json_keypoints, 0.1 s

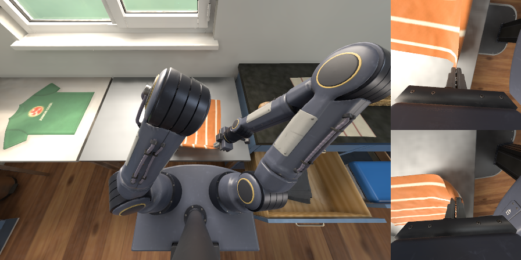R 295 -113 434, 3 36 -93, -100 8 0, 2. L 302 163 442, 4 -1 -100, -100 0 -4, 2. Base. Head 0 62. Camera 36 0 1101, 47 0 -88, 0 -100 0
{"right": {"points": [291.1, -156.2, 546.2, 305.9, -114.2, 434.2, 283.9, -112.4, 434.1]}, "left": {"points": [296.8, 163.3, 562.1, 291.1, 162.6, 441.7, 312.7, 162.6, 442.6]}, "base": [0.0, 0.0, 0.000], "head": [-0.001, 1.083]}

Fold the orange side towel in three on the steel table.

{"right": {"points": [305.2, -162.1, 558.8, 318.1, -119.1, 446.8, 293.4, -115.6, 448.1]}, "left": {"points": [316.2, 160.2, 579.6, 307.1, 160.0, 459.5, 327.1, 160.0, 459.7]}, "base": [0.1, 0.1, 0.000], "head": [-0.002, 1.083]}
